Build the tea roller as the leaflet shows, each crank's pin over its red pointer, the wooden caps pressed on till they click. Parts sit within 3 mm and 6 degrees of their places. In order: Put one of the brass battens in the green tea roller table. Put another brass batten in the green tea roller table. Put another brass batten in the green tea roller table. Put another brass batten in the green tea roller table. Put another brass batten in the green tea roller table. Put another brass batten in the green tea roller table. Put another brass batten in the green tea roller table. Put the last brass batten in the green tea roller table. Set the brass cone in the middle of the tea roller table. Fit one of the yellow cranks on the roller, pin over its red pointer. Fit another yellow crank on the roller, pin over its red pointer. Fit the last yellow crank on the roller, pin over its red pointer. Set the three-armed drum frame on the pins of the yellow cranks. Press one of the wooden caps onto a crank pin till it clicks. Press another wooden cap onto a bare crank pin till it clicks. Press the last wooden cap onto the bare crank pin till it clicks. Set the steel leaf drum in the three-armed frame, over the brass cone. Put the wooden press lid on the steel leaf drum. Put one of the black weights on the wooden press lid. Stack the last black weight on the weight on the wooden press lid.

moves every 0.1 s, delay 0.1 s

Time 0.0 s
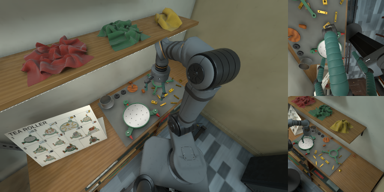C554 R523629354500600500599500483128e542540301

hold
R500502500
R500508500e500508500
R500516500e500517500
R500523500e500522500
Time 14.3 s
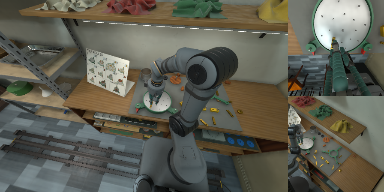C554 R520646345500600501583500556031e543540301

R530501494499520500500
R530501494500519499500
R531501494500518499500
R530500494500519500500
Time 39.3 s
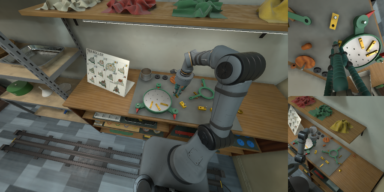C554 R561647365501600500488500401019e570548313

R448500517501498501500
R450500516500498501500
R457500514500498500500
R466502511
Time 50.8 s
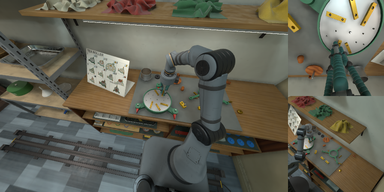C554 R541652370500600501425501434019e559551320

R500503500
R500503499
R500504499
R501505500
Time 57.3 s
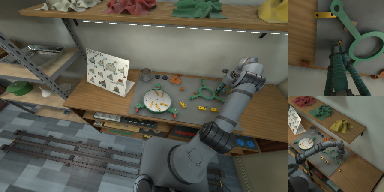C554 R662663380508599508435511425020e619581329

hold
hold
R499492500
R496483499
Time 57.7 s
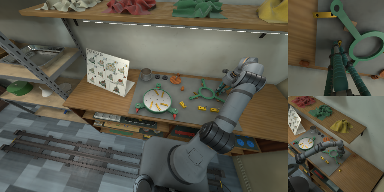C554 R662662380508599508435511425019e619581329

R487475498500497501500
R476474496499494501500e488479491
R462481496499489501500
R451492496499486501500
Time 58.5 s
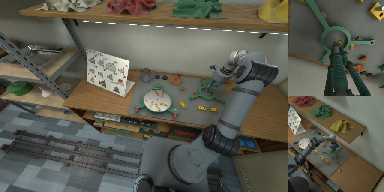C554 R631651378503600508460509409019e605562322

R446498496499485502500
R445499497498485502500
R445498497498484502500
R445498497499484502500e479495496
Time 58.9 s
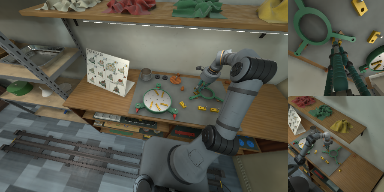C554 R607650377499600507482507402019e594556319

R445498497499485502500
R445498496499485503500
R445498497499484503500
R445498497499484502500
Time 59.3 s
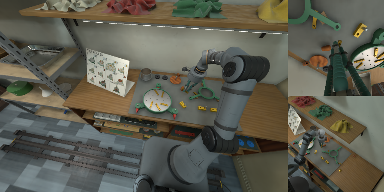C554 R583649375495600505506505400019e584553317

R446498497499485502500
R446499497499485502500
R445498497499485502500
R445498496499485502500
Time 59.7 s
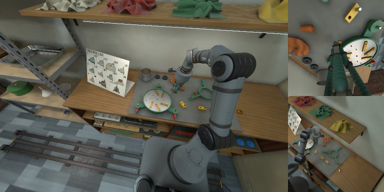C554 R559648374492600502529504404019e574552318

R445498496499484502500
R446498497499484502500
R446498497499485502500
R448498497500486502500
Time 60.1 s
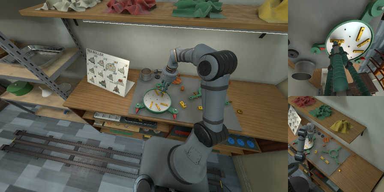C554 R535647373490599498551504414019e562552321

R455499496500487502500
R465501498500490501500
R479506499500494501500
R490511500500497501500
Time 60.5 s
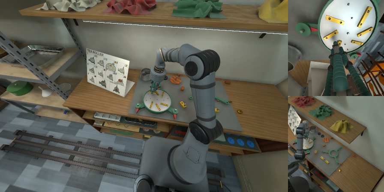C554 R517648371489599496565504424019e551554324

R497509500
R500505500
hold
hold
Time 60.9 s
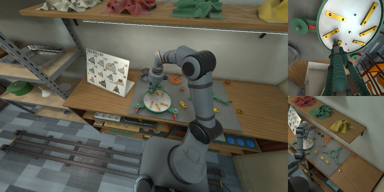C554 R516651371488599496566505425019e549555326

R500500500
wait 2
R500501500502500499500
R500502500504500499500
R500503500505500499500e502501493
R500503500505501499500
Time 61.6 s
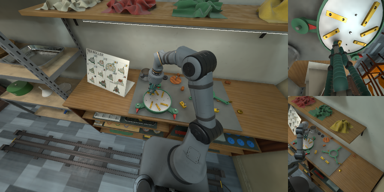C554 R516652371489599499566507425019e549554324

R500504500
R500505500
R500505500
R500504500
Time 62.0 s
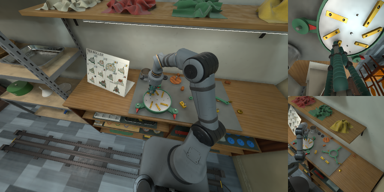C554 R515654371490599504565509425019e550555323

R500503499
R500502500
R500501500
hold
hold
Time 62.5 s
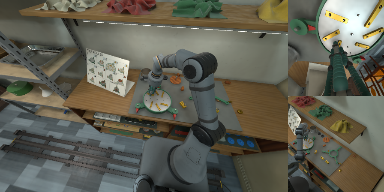C554 R515655371490599503565509425019e550555323

R500501500500500500510
R500501500500500500508
hold
hold
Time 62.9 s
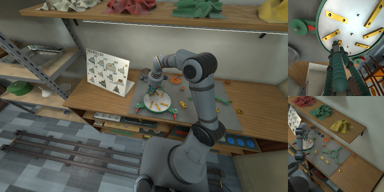C554 R515655371490599503565509425027e550555323

hold
hold
R501492500
R503484500
R511478498500499500500
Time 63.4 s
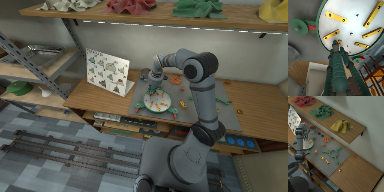C554 R516653371490599503565509425027e550555322

R523478497500498499503
R538486496500497499500
R549497496499496499500
R553502496499495499500
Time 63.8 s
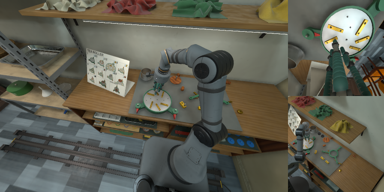C554 R528645370491600504568509427030e557551318

R553502496500495499500
R554502495500495499500
R555503495500495498500
R554503496500495498500
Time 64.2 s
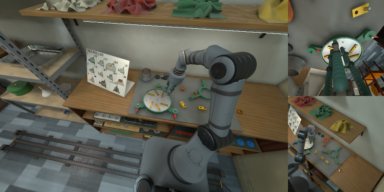C554 R552646368491600503573508433030e569549314

R554502496499495498500
R554502496499496499500
R554503496500496499500
R554502495500495498500
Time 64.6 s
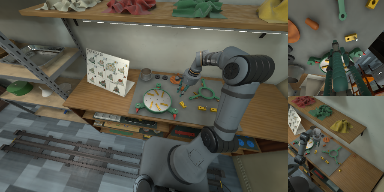C554 R576648366493600501578506438030e579549312

R553502495500495498500
R554502496500495498500
R554503496500495498500e526510498
R554502495500496498500e526510498
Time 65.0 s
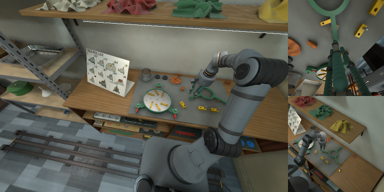C554 R599648364495600501583505444030e590551310

R555502494500496498500
R554502496500495499500
R554503496500495499500
R555503496501495498500
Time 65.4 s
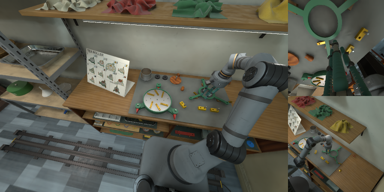C554 R623650362496600500587503450030e601555311

R554502495501495498500
R554502495500495498500
R553503496500496498500
R553503497500496498500
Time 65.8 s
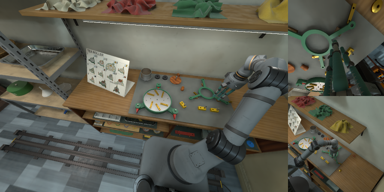C554 R646651359498600500590502457030e613562313

R552502496500495498500
R545503497500496498500
R535504498501497498500
R522507499
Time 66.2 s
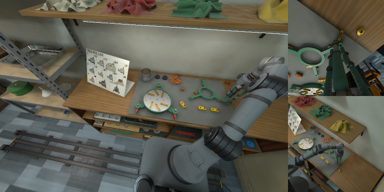C554 R667652358499600500593501462030e625573316

R511510499500499499500
R503509501
R501506501
hold
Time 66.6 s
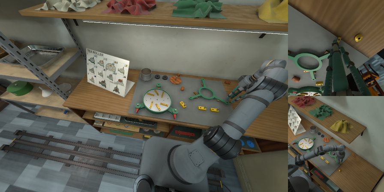C554 R671656357500600500593500464030e628578317

hold
hold
hold
R500506500
R500513500
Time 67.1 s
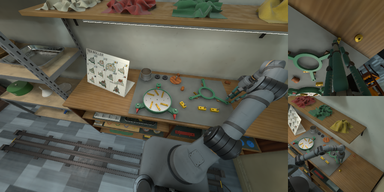C554 R672656357500600500593500464030e628578317

R500515500
R500513500500500499500
R500509500
R500505500
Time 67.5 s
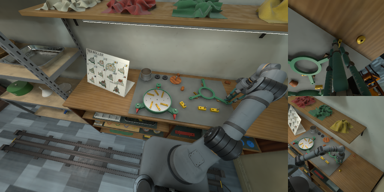C554 R671662357500600500593499464030e629579317

R500502500
hold
hold
R500500500500500500479
hold
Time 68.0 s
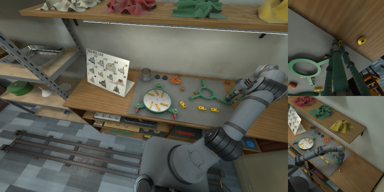C554 R671663357501600500593499464030e629579317

hold
hold
hold
hold
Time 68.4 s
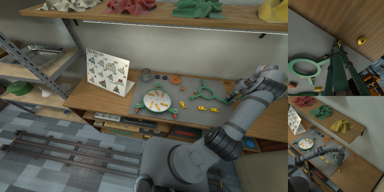C554 R671663357501600500593499464020e629579317

hold
hold
hold
hold
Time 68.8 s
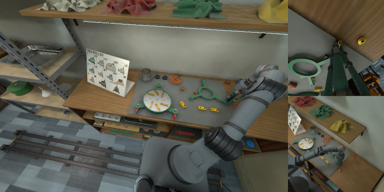C554 R671663357501600500593499464019e629579317

R504499503
R507499505
R507500505
R506499504
